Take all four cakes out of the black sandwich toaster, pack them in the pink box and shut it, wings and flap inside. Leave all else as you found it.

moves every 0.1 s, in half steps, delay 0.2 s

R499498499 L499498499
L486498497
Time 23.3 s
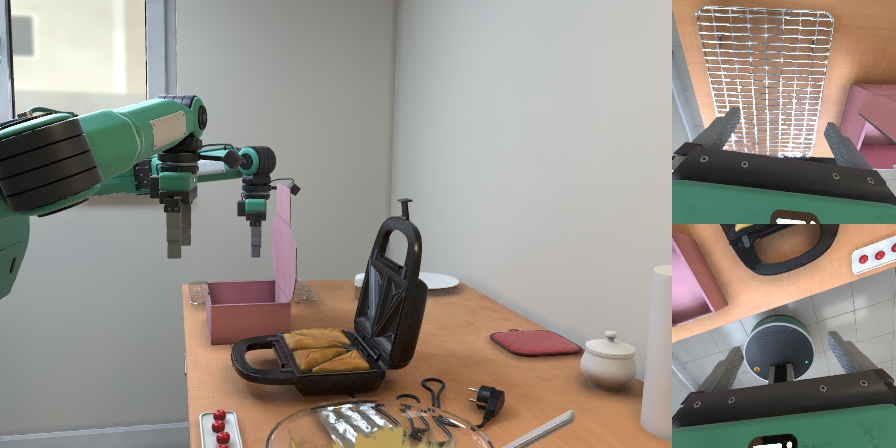C508 R440551529500600500509500400110e423510438 L458574654500600499509499400110e377531701

L468498496
L453496495
L451496495
L465498495
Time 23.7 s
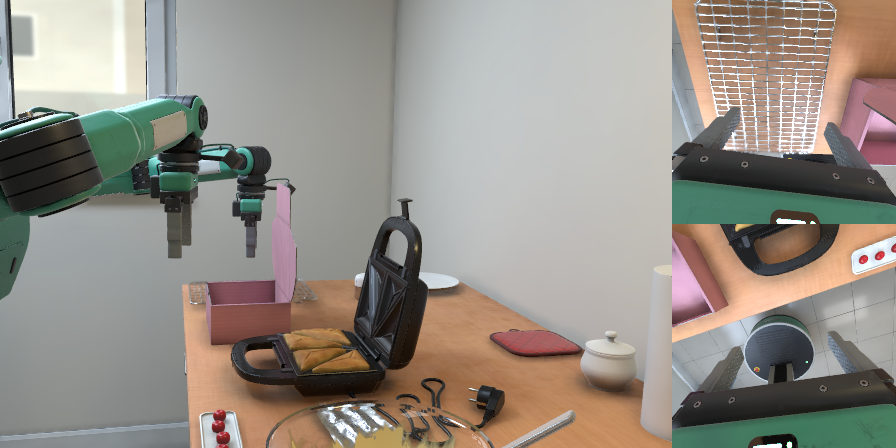C508 R441551529499600500509500400110e423510438 L454574654500600499509499400110e375531702

L483498497
hold
L499498499
hold
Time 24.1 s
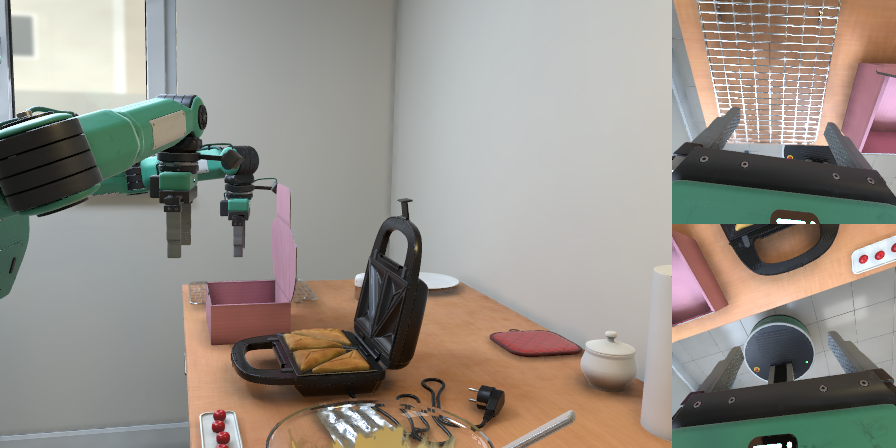C508 R440551529499600500509500400110e423510438 L448574653500600499509499400110e370532704

hold
hold
hold
L497496497
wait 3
B500496501
B501487504
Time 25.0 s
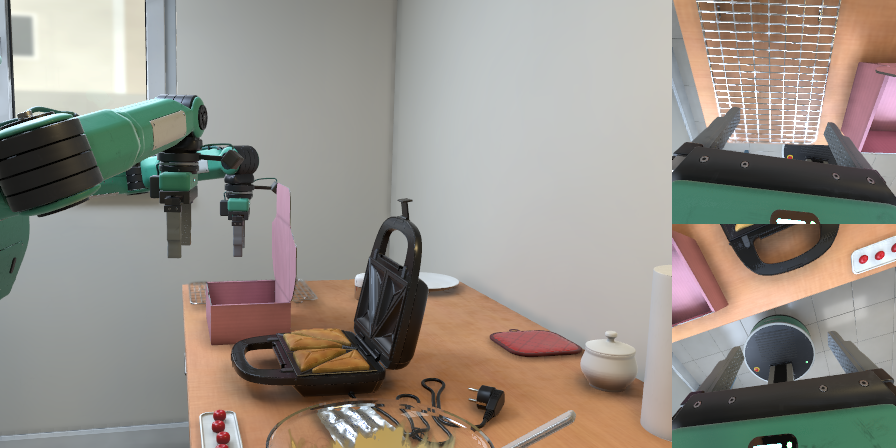C508 R440551529499600500509500400110e423510438 L448574653500600499509499400110e370532704

L499496496 B501475507
B502463510
B502452513
B503444516
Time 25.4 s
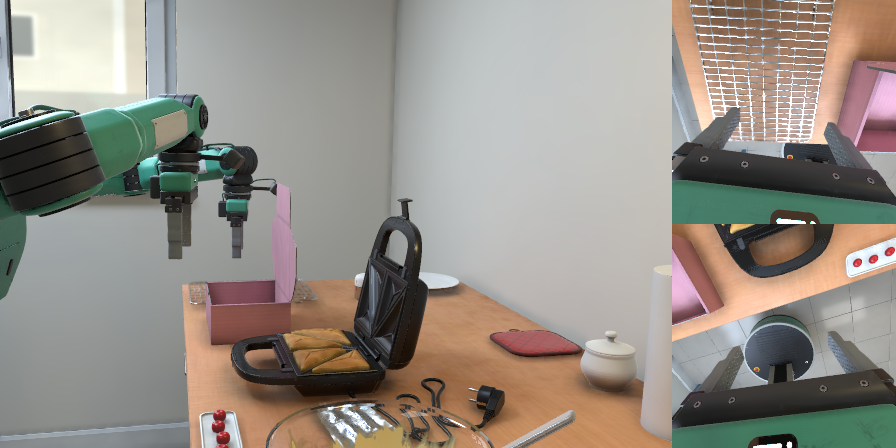C508 R441551526499600500510500400110e425510434 L448574650500600499510499400110e370532700

B504439517
B504436518
R499500499 B504436518
B503439517
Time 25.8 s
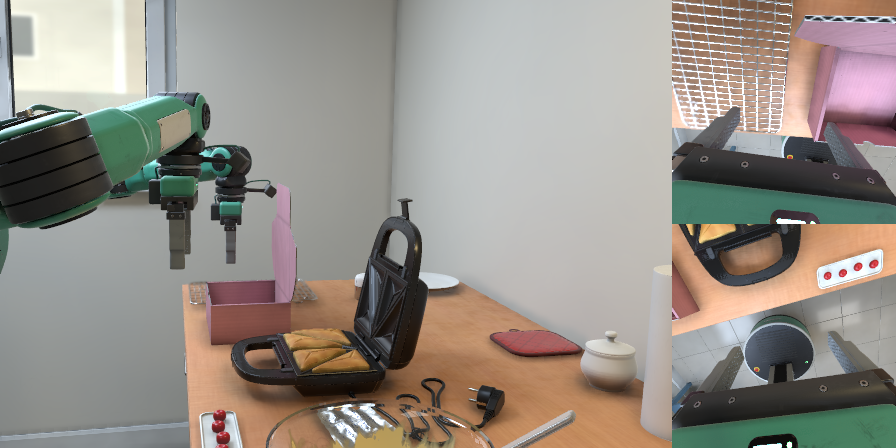C508 R446551505499600500515500401110e433510416 L446574629500600499515499401110e366532679

B503445515
B503452513
B502463510
B501473507
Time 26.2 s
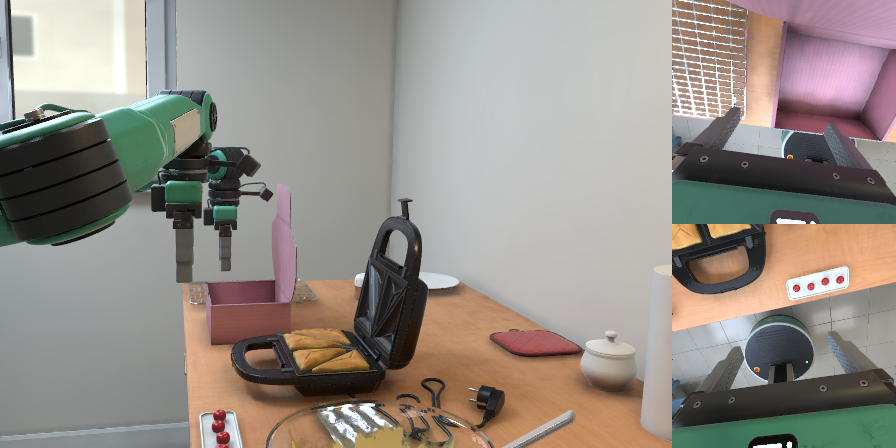C508 R452551486499600500520501402110e444510396 L446573610500600499520499402110e363532655

B500487504
hold
hold
hold
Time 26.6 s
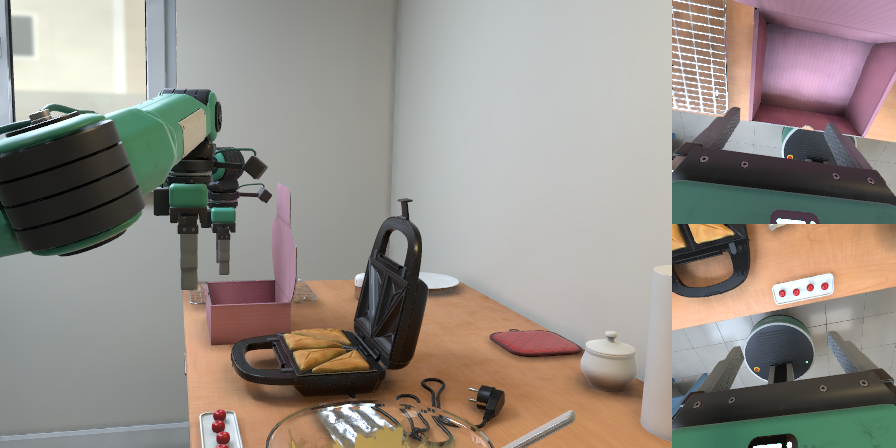C508 R455551479499600501521501402110e449510387 L446573603500600500521500402110e363532644

hold
hold
hold
hold
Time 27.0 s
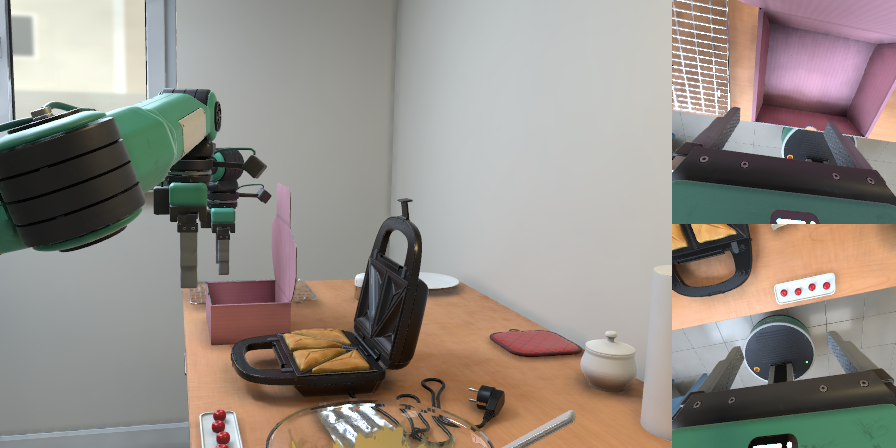C508 R454551480499600500521500402110e449510388 L446574604500600499521499402110e362532645

L499498496500500500460
L506500480500504500460
L513500462500510500464
L523502438500514500500
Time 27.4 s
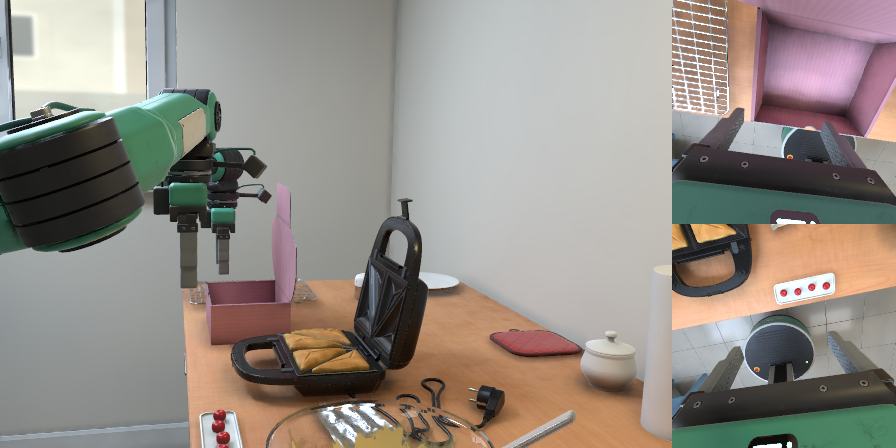C508 R454551480499600500521500402110e449510388 L446574603500600499521499402089e362532644

L529504421501518499500
L535506404501522499500
L538506398500524500500e585500458
L539508394500524500500e585496453
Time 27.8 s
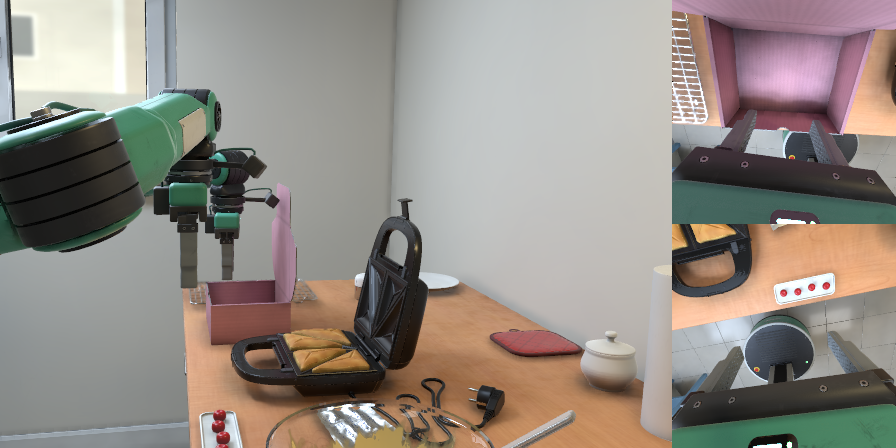C508 R454551480499600500521500402110e449510388 L452575589500600500510499400070e372532641

L538508396500524500500
L539506397500524500500
L542506397500524500500
L547510400499524499500
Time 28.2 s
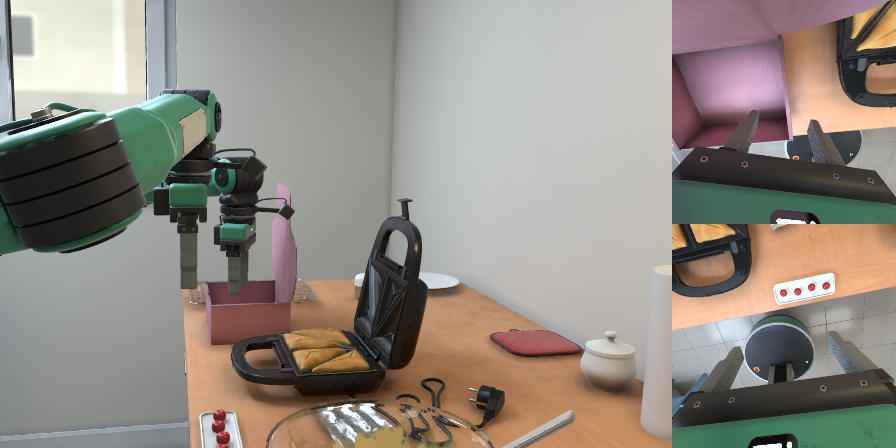C508 R454551480499600500521500402110e449510388 L460577567499600500491500400064e390532631

L554514404499526499500e577504427
L566518416501526499500e573502423
L573520428501526499500e567504420
L577522444499524499500
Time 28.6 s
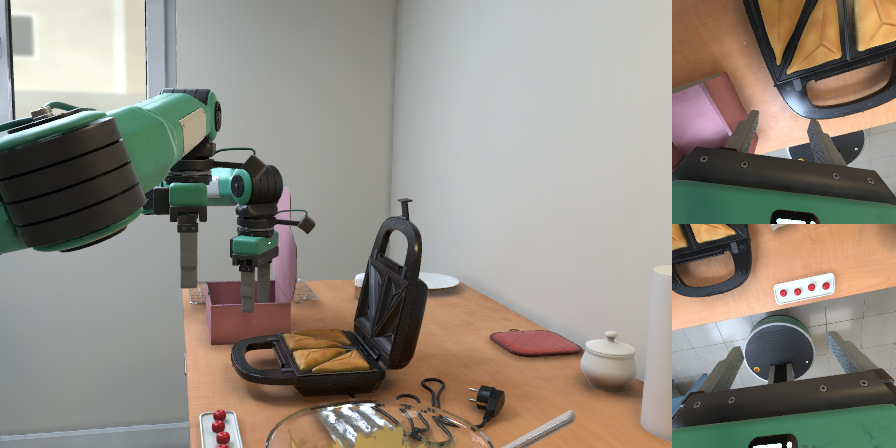C508 R454551480499600500521500402110e449510388 L472580546499600500473499404064e407533617

L577522458499522499500
L562518475501516499500
L543514486501512499500
L521506496
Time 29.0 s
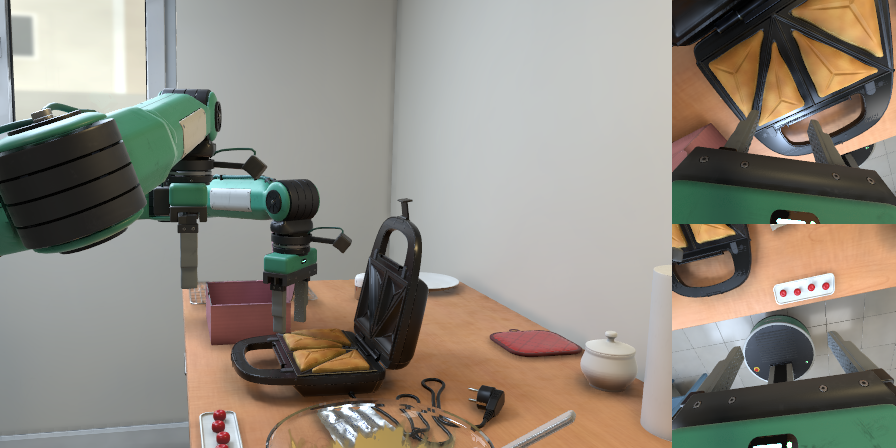C508 R455551480499600500521500402110e449510388 L488585534499600500457500410064e419535601

L507500501
hold
hold
hold
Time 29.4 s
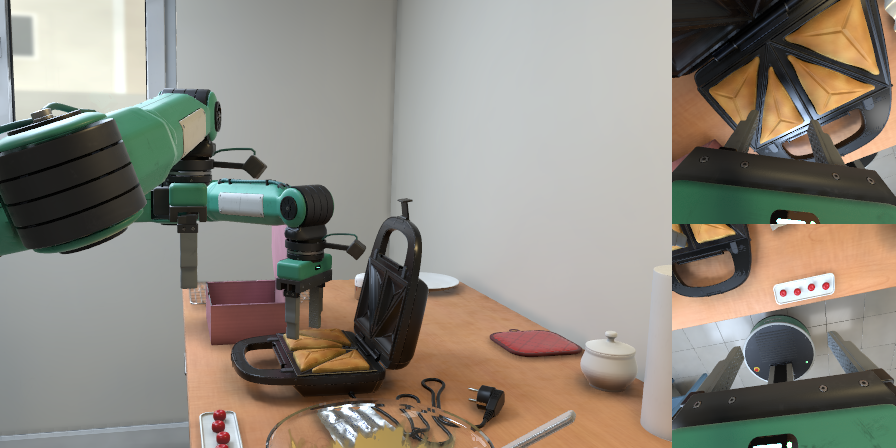C508 R454551480499600500521500402110e449510388 L492586533500600500454500411064e422535595

hold
hold
L497498503
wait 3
L493508501
L487516501
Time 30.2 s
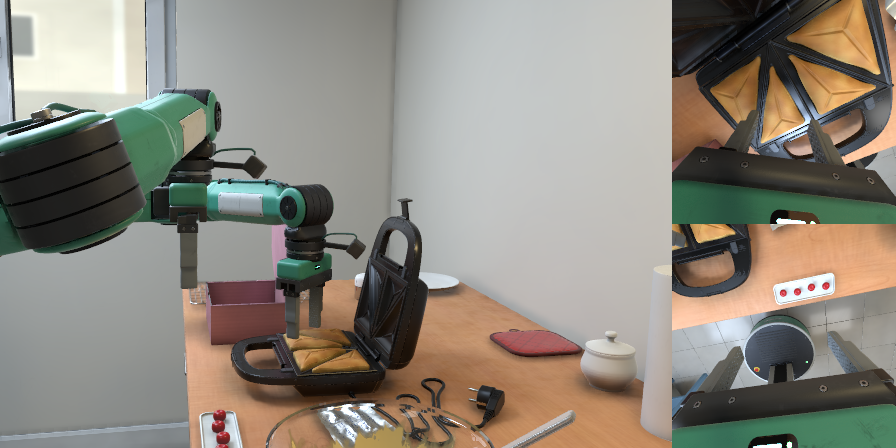C508 R454551480499600500521500402110e449510388 L492586534500600500454500411064e422535595

L489522503
L493522501
L496518501
L499514501
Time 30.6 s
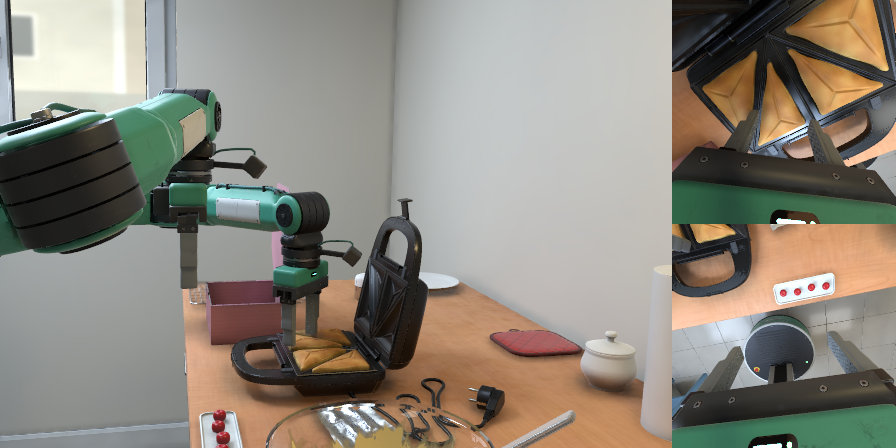C508 R454551480499600500521500402110e449510388 L491590534500600500454500411064e421537597

hold
hold
hold
L499504501500500500497
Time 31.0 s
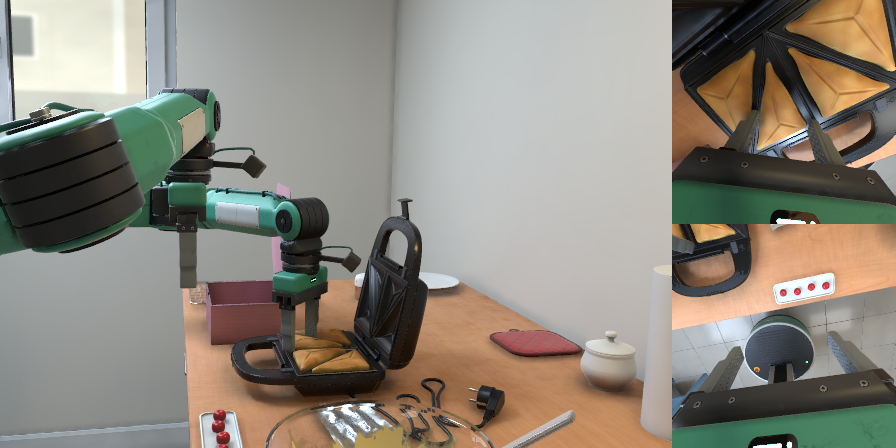C508 R454551480499600500521500402110e449510388 L490592534500600500454500411064e421539597

L499502501
L500502503501500499497
hold
L500502503501500499497
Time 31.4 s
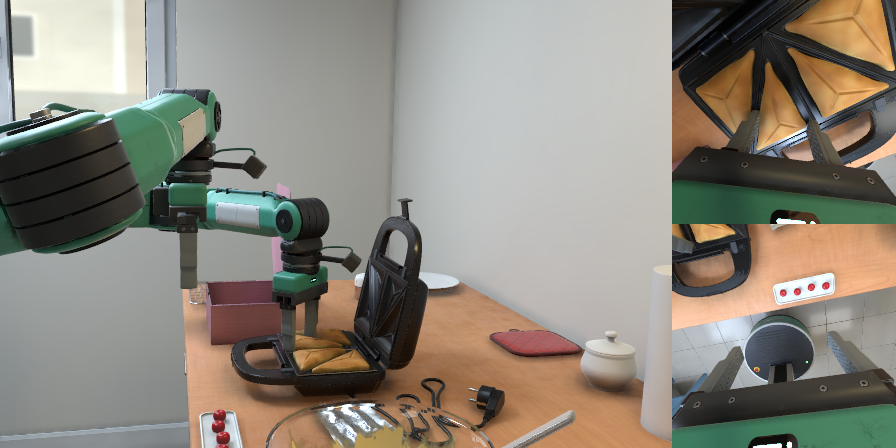C508 R454551480499600500521500402110e449510388 L490592534500600499453499412059e421539597

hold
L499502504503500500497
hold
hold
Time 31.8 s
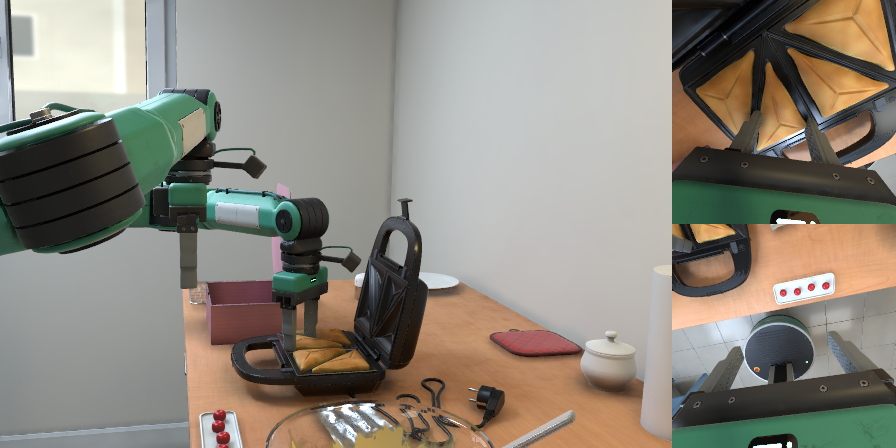C508 R454551480499600500521500402110e449510388 L491592534500600499453499412056e421539597

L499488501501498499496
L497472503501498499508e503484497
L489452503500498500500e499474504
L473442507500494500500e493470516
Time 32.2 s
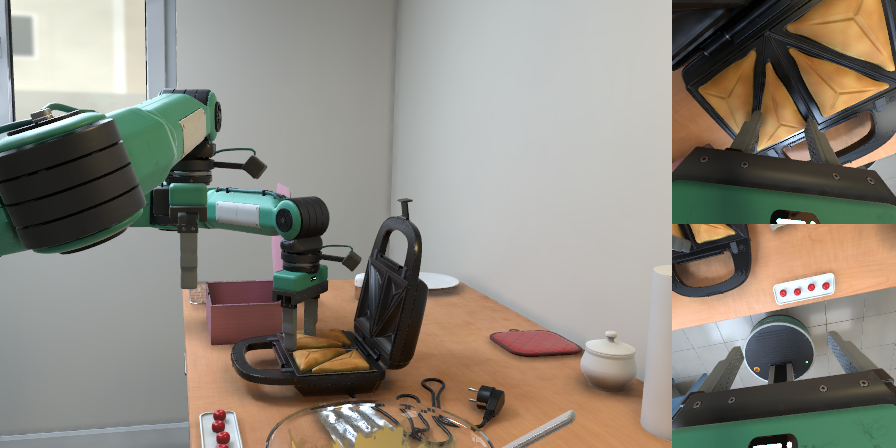C508 R455551480499600500521500402110e449510388 L491591534500600500454500411056e421539597

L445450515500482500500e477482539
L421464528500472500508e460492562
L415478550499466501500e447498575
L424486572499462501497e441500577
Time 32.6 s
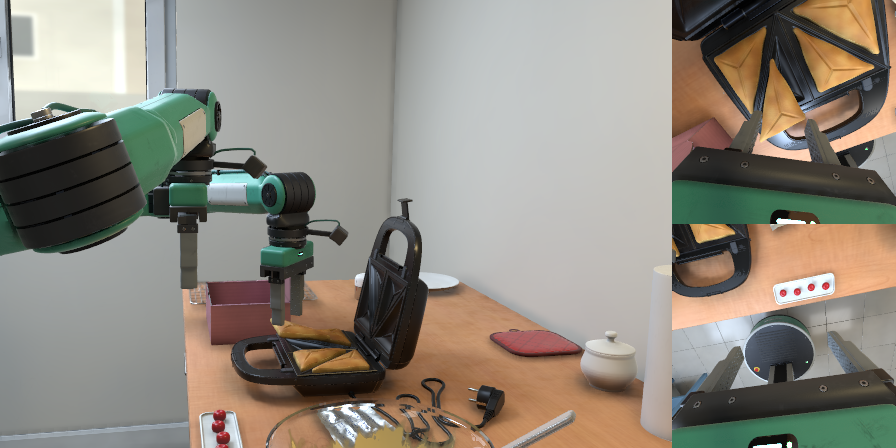C508 R454551480499600500521501402110e449510388 L483581536500600500462501407055e418533602

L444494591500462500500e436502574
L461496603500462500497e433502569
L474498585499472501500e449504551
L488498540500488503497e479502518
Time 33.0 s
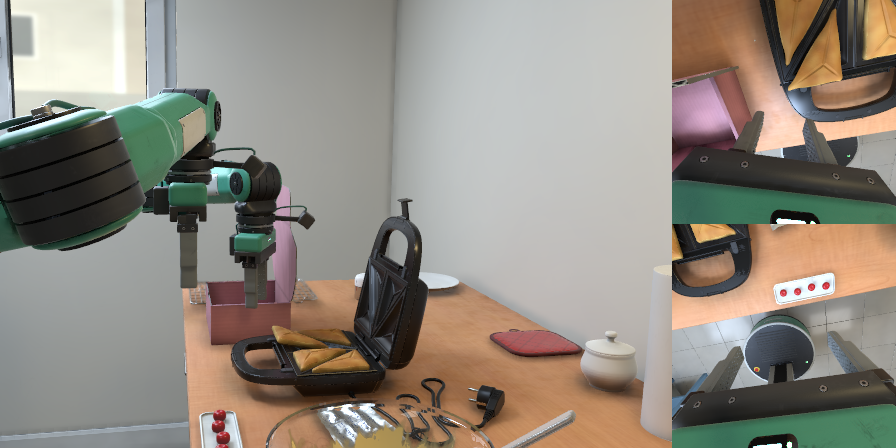C508 R454551480499600500521500402110e449509387 L469578553501600500488500401048e406532618

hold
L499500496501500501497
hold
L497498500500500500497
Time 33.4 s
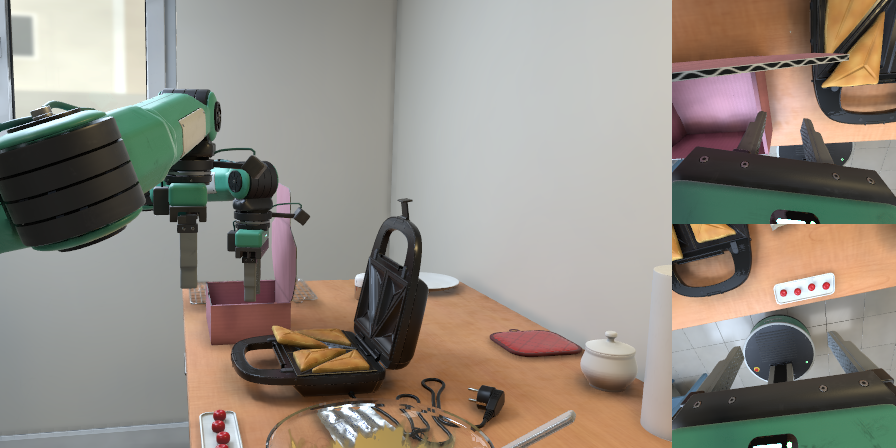C508 R454551480499600500521500402110e449510387 L467578561500600500497500400042e399532624

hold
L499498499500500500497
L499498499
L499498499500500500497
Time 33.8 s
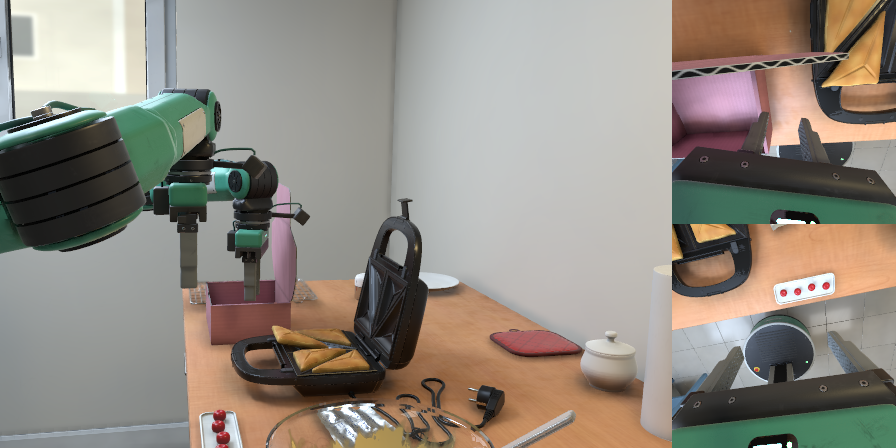C508 R454551480499600500521500402110e449510388 L467578561499600500498500400036e399532624

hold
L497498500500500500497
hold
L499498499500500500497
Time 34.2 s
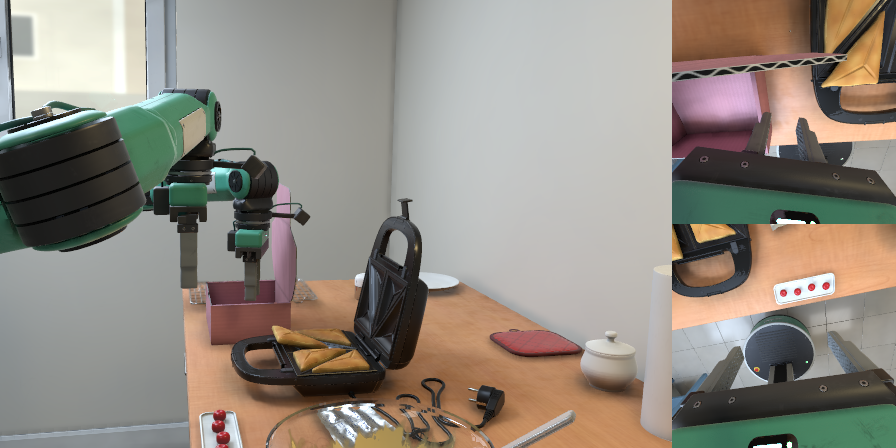C508 R454551480499600500521500402110e449510388 L467578561499600500498500400030e399532624

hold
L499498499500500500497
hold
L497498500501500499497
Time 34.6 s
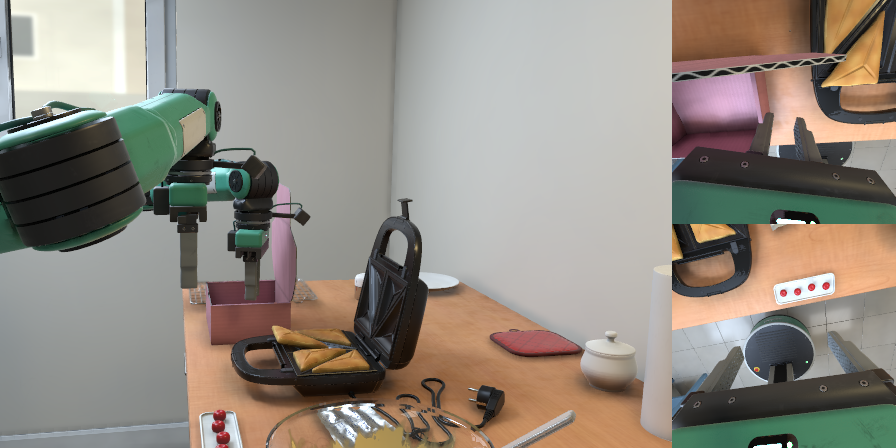C508 R454551480499600500521500402110e449510388 L467578561499600500498500400024e399532624

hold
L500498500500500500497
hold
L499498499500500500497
